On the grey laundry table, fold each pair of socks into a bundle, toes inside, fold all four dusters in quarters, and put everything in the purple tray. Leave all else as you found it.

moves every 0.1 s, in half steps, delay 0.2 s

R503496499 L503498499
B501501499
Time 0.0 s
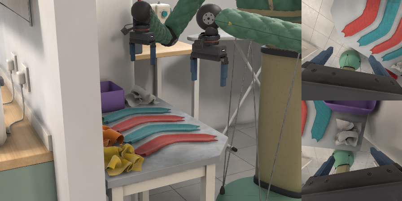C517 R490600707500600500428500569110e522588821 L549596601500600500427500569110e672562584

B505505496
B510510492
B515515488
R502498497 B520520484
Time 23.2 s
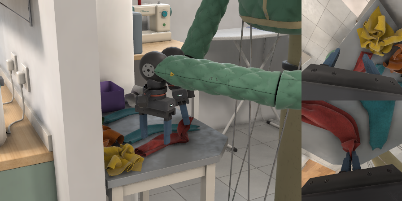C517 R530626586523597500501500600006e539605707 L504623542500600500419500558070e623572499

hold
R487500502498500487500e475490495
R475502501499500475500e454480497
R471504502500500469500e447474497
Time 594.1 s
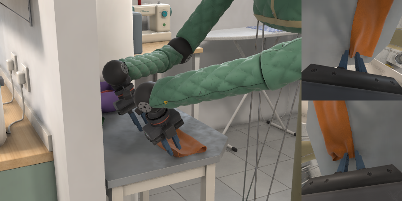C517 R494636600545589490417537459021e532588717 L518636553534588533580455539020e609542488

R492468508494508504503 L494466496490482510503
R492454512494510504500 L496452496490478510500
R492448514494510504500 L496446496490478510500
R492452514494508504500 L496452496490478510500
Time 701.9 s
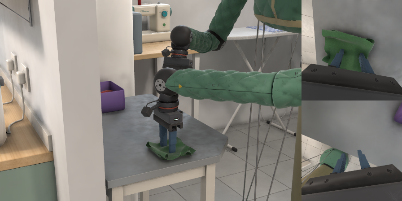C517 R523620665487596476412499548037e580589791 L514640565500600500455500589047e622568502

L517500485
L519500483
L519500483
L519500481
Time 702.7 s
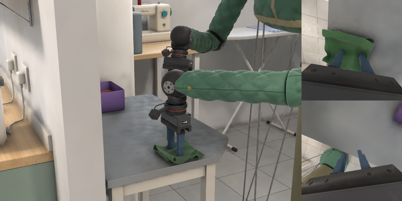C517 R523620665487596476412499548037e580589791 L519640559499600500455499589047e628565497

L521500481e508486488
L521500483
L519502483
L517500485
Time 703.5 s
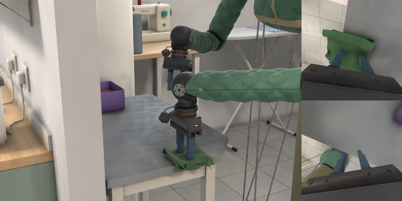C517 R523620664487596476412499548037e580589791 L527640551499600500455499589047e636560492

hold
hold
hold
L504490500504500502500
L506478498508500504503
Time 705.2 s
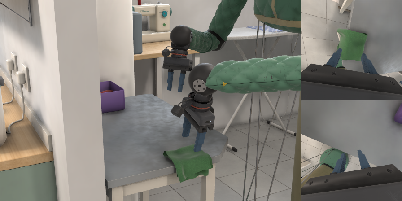C517 R523620664487596476412499548037e580589791 L531626544486595529458468585065e652546483

L517494473524500511500
L515494472524500513504
L513494474524500513500
L515496476524500513505
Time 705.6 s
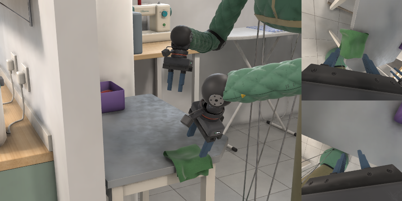C517 R523620664486596476412499548037e580589792 L534626538478587545462450578073e661540480

L513496482524500513500
L508498486524500511503
L506500492524500511500
L504502494522500513503
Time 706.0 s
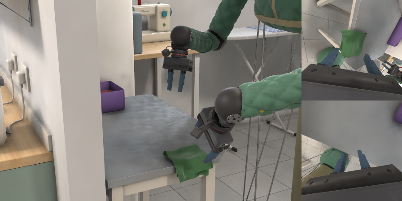C517 R523620664486596476412499548037e580589792 L536625533470575559467434567081e667537480

L504506496522500511500e509528516
L504512496522500511503
L504516496522500511500
L506520498522500511503
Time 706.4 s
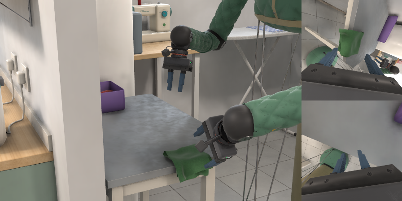C517 R523620664486596476412499548037e580589792 L537627532465563570472422557084e671541482

L504518496520500511500
L504522498522500511503
L502522500522500511500
L502520500520500511504
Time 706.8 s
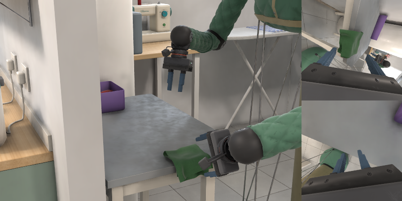C517 R523620664487596476412499548037e580589792 L538631530461546579480411542093e673550488

L502518500520500511500
L504518500522500511500
L502514500522500511500
L502508502520500511500
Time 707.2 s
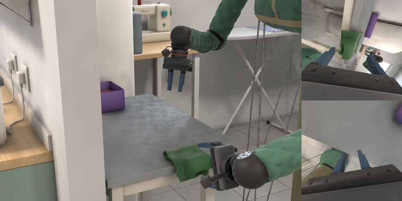C517 R523620664487596476412499548037e580589792 L538636530458530586487405527097e673561496

L500502502512500506500
L502498502504500502503
hold
hold
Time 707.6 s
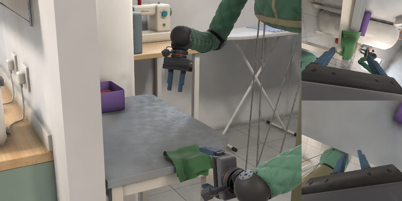C517 R523620664487596476412499548037e580589792 L538638529456517588493401516097e672570502

hold
L500498502
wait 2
L502496502
L502498504
L498504510504500502500
L495510516508500504500
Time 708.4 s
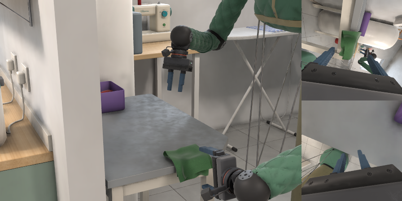C517 R523620664487596476412499548037e580589792 L538639529456517588493401516100e672570502

L493512522508500504500e479524517
L491510524508500504500
L489504526506500502500
L489500530504500502500
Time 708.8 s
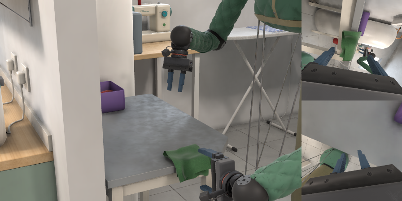C517 R523620664486596476412499548037e580589792 L537640531456513589495401512100e670573505

L487496532504500502500
L487496534504500502500
L487496532504500502500
L487496532504500502500
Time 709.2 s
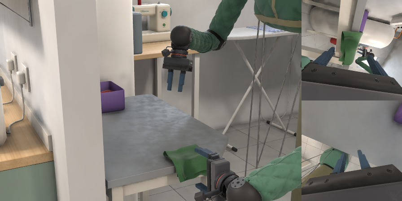C517 R523620664486596476412499548037e580589792 L534642538456508589497400507100e668577509

L491496524504500502500
L495496516504500502500
L500492508
L500486502
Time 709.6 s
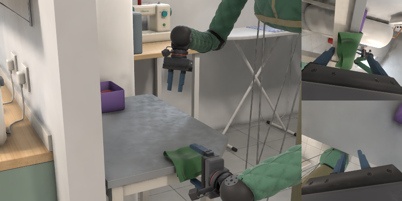C517 R523620664487596476412499548037e580589791 L531642544456504590498400504100e666580512

L502478498
L504474498e502488488
L504476498e502488486
L502480498500500500488e500492492
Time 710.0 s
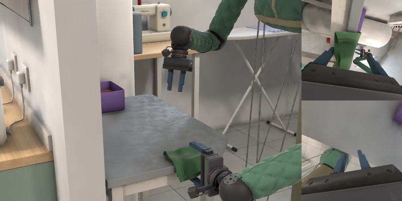C517 R523620664486596476412499548037e580589791 L531640544456503590499400503100e667580512

L502486500
L502490500500500500476
L502494502
L502494502500500502489
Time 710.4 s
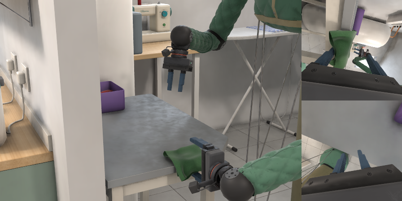C517 R523620664486596476412499548037e580589791 L532636543456503590499400503088e668578509

L502494502
L502494502
L500494502500500500488
hold
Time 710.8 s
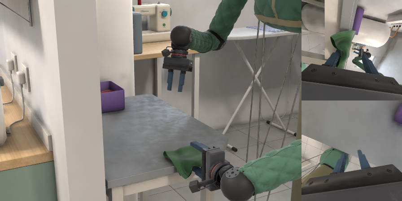C517 R523620664487596476412499548037e580589791 L532635543456503590499400503065e668578509

L502496502498500500489
hold
L502496500500500500491
hold
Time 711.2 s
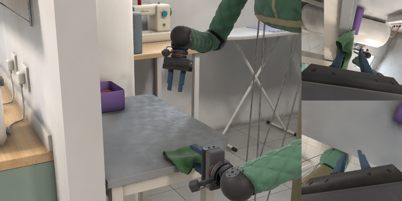C517 R523620664487596476412499548037e580589791 L532635543456503590499400503042e669578509

L500500502500500500492
L500504504
L502506504500500500491
L502508502
